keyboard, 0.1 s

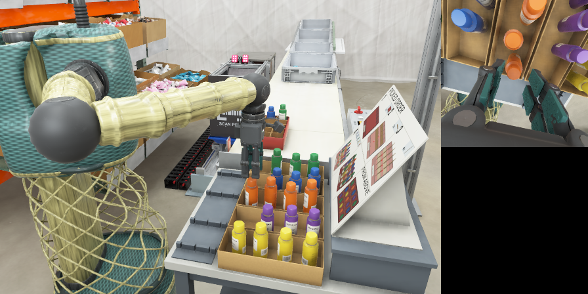R 80 468 888, 0 100 0, -26 0 -96, 42. Base. Camera 631, -1 41 91, 100 2 0

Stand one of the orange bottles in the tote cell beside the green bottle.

-
